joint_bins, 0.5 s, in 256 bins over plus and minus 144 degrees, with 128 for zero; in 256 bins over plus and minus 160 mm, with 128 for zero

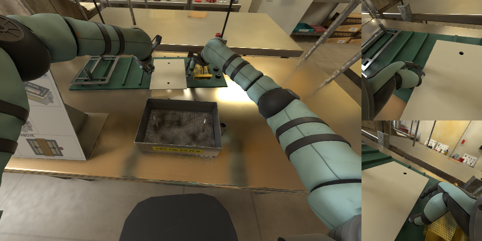R joints 82 32 -46 53 79 -64 59, 742 -82 906, 0 42 -91, 100 -2 0, 33, tips 13 8 104, 13 71 105, 5 37 62. L joints 118 32 -119 59 124 -59 126, 707 80 918, 9 -49 -87, -59 -73 35, 0, tips 28 -66 79, 24 -92 102, 5 -34 54. Torso joints 181. Base. Camera 182 -6 1286, 56 -5 -83, -6 -100 1

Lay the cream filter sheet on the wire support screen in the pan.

128 128 128 127 128 128 127 105 128 128 128 128 128 128 128 128 128 128 128 128 128 128 128 128 0 128 128 128 128 128 128 128 128 128 128 128 128 128
